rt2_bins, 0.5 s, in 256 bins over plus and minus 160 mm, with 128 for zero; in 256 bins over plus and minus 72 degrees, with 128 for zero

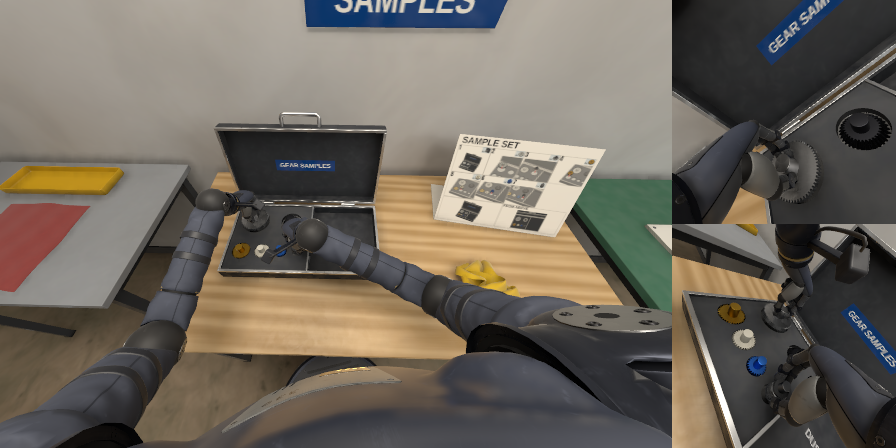R 489 30 80, 3 1 -100, 94 35 3, 22, tips 15 26 124, 26 63 126, 6 64 125, -10 43 56, -22 42 51. L 642 158 75, 4 -1 -100, -97 24 -4, 20, tips 15 -28 124, 25 -63 125, 7 -63 126, -10 -43 56, -22 -42 51. Base. Head -13 54. Camera 123 -15 682, 57 -13 -81, -22 -98 0

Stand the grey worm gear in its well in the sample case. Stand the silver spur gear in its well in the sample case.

0 128 128 113 128 128 128 235 128 128 128 128 128 128 128 128 128 128 128 128 128 128 128 128 128 128 128 128 128 243 128 128 128 128 128 128 128 128 128 128 128 128 128 128 128 128 128 128 128 128
